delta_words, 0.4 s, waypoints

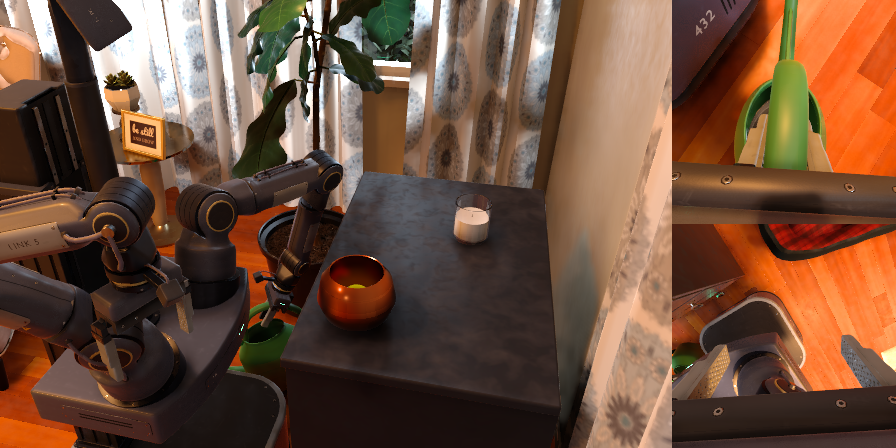R -267 607 636, 0 100 0, -63 0 -78, 110. L -230 1227 1396, -46 88 -13, -26 0 96, 26. Camera 1494, -1 54 84, 100 1 0

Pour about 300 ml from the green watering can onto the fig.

R right 0 tipaway 0 L right 8 up 64 away 15 cw 8 tipleft 1 close 26
